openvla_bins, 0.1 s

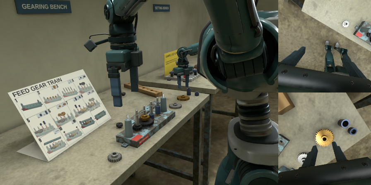R 274 -41 1411, 7 95 30, 90 -19 39, 44. L -32 4 606, 6 95 30, 32 -31 90, 110. Base. Camera 492, -6 -95 -30

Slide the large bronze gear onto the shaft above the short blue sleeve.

129 134 130 128 128 128 102 128 128 128 128 128 128 255 128 128 128
